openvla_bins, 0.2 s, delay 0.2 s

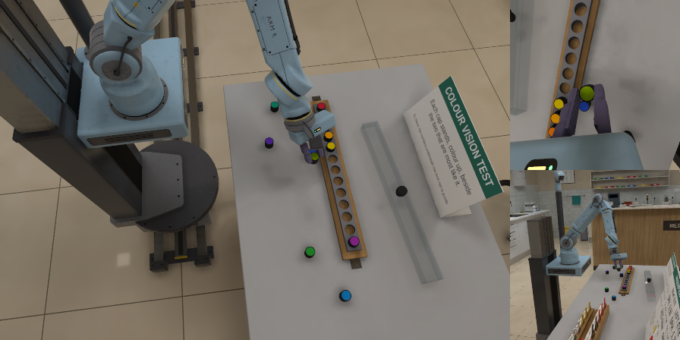R 131 -31 846, 31 79 53, -86 47 -20, 22. Base. Camera 837, -2 -42 -91

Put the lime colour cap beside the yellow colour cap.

139 128 138 129 127 127 0 128 128 128
